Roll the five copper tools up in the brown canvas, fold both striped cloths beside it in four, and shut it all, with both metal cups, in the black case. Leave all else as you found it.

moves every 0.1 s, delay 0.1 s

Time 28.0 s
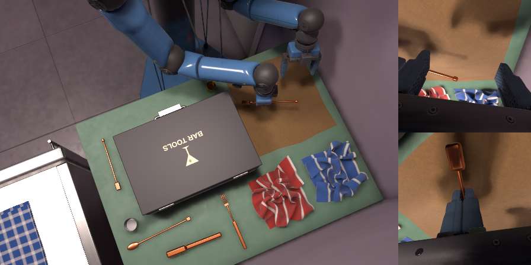C578 R560820347509599495497505600005e480781373 L588806371503594465600500509094e530787436

R519509487497485503500
R519509487498485503500
R519508487498486503500
R519508487497486503500
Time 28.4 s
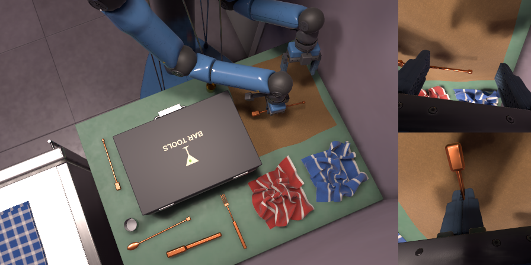C578 R568824341505600494474507596005e490776370 L588806371503594465600500509094e530787436

R518509488497487503500
R514511492499492502500
R510512496
R507513497
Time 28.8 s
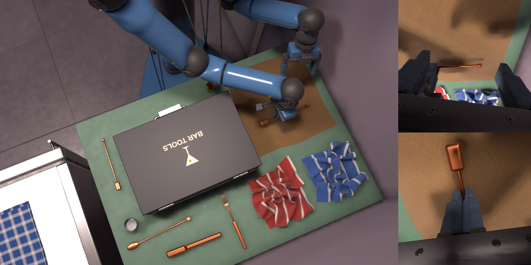C578 R575829337502600492461508592005e497770367 L588806371503594465600500509094e530787436

R506512497
R504507498
hold
R500500500
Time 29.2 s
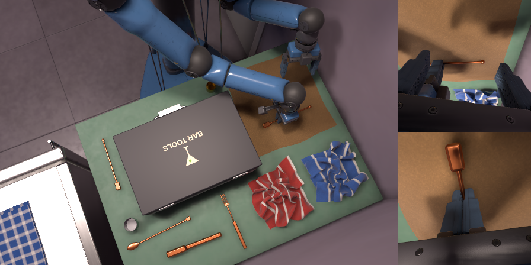C578 R577833336503600492462508592005e499769366 L588806371503594465600500509094e530787436

hold
hold
R500500501500500500512
hold
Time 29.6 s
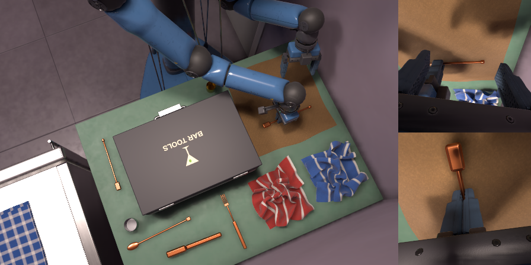C578 R576833336503600492462508592005e499769366 L588806371503594465600500509094e530787436

hold
hold
hold
hold
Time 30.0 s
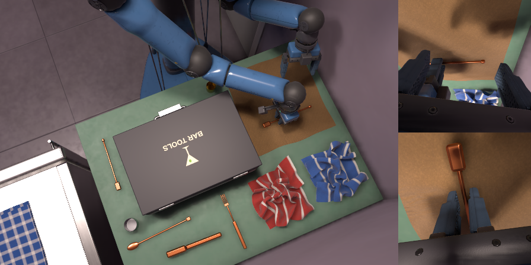C578 R577833336503600492462509592017e499769366 L588806371503594465600500509094e530787436

R499496500
R500483500
R499471498499501498500
R495467495497502494500
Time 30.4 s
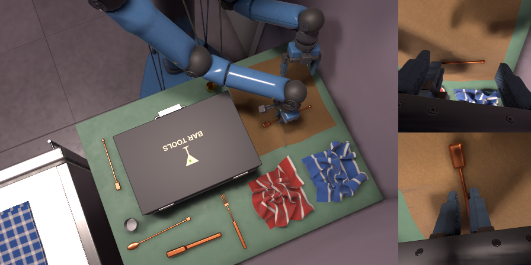C578 R576826336504600491462510592017e498770367 L588806371503594465600500509094e530787436

R490469492496503492504
R488470490496504491500
R488470490496504490505
R488469490496504490500
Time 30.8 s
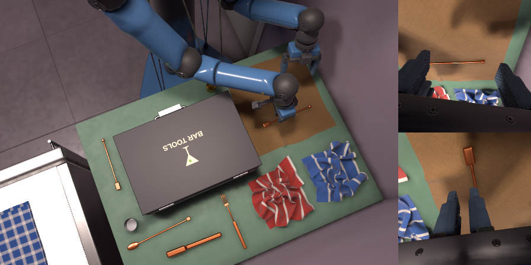C578 R572812332517597485469520593022e489776368 L588806371503594465600500509094e530787436

R489469490496504491500
R489469490496504491500
R485472488496505491500
R474481484497508494500
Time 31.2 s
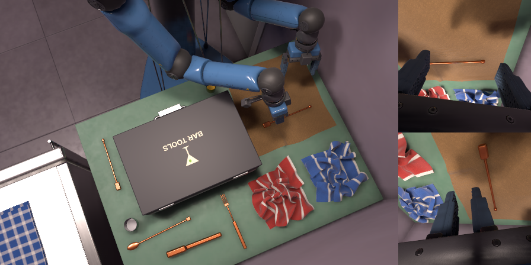C578 R566798328530593477479530593022e482780369 L588806371503594465600500509094e530787436

R464490481497511497503
R461493479498512498500
R461493479498513498500
R461492479498513499500
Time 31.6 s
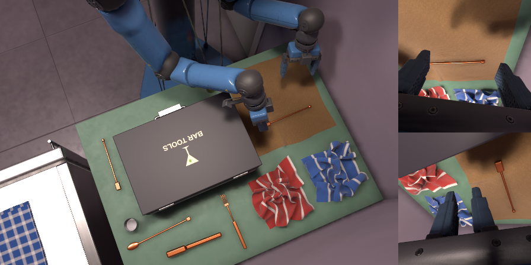C578 R549794319529590469497533594025e473784369 L588806371503594465600500509094e530787436

R460492479498512499500
R460493479498512498500
R460493479498512498500
R461492479498512498500
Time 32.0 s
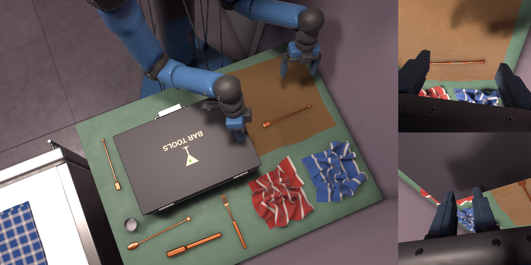C578 R532791309526589461516536592025e464786370 L588806371503594465600500509094e530787436

R461492480498512499500
R460492480498513499500
R460493480498512498500
R461497484500511497500
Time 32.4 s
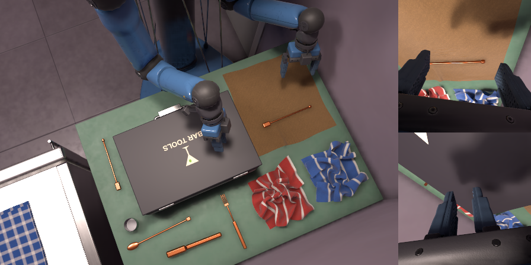C578 R514787300521587455534537586025e458787371 L588806371503594465600500509094e530787436

R461501487501510496500
R461503487502510495500
R461502487502510495500
R462502487502510495500
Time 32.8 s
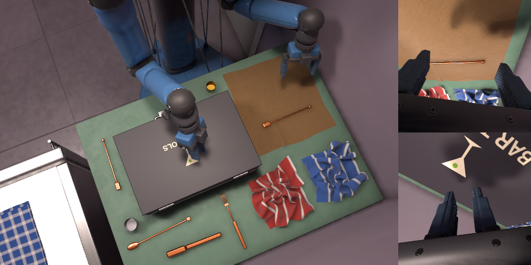C578 R496788295520586454549532581025e452788373 L588806371503594465600500509094e530787436

R462502487502510495500
R461502488502510495500
R461502488501510495500
R461502487501510495500
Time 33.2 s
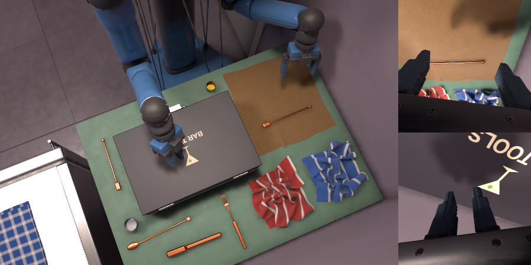C578 R479789289521586453563525573025e448789375 L588806371503594465600500509094e530787436

R461502487502509495500
R461502487502509495500
R462502487502510496500
R462502487502510496500
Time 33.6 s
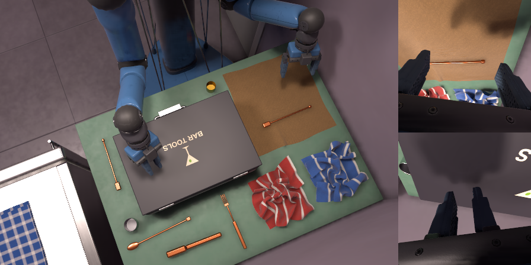C578 R462790283521586453575517564025e445789374 L588806371503594465600500509094e530787436

R461503488502510495500
R459506490502512494500
R457508492502513494500
R457508492503513494500
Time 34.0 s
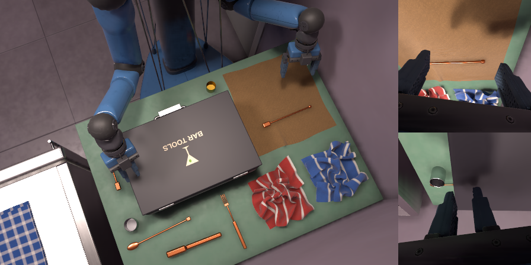C578 R443793279521586452586507550025e442788371 L588806371503594465600500509094e530787436

R458508492503513494500
R458509492502513494500
R462511495504511495500
R478517504509505498500
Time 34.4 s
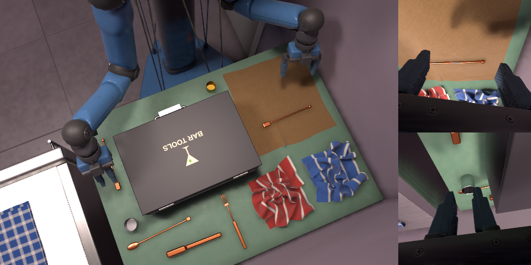C578 R425797275520586453594496533025e438787367 L588806371503594465600500509094e530787436

R493524512513500501500
R499526514515498502500
R499526515515497502500
R498526515515497502500
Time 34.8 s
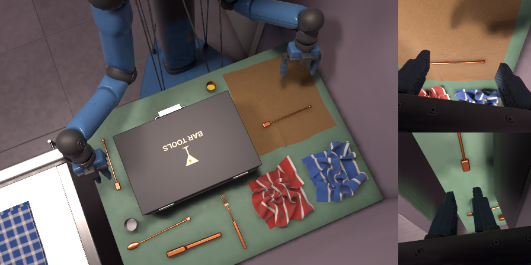C578 R423808281519594473594491534025e437787365 L588806371503594465600500509094e530787436

R498526515515497502500
R498525515515497502500
R498522513513498502500
R499512507507499501500
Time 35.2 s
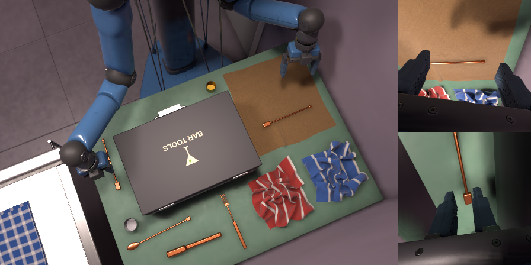C578 R422819287517598495593485535025e437786362 L588806371503594465600500509094e530787436

R500503503
hold
hold
hold
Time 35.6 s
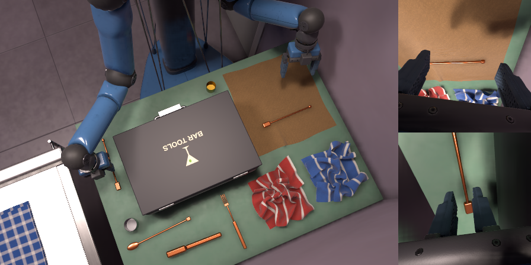C578 R422820288517598497592485535025e437786362 L588806371503594465600500509094e530787436

R501508501503500501500
R501518502505500502500
R502521502505500502500
R502520502505500501500
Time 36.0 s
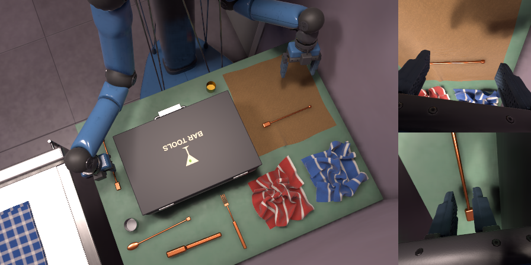C578 R423827289515599503593485534025e437786362 L588806371503594465600500509094e530787436

R501517501503500501500
R500513501
R500507501
R500502500
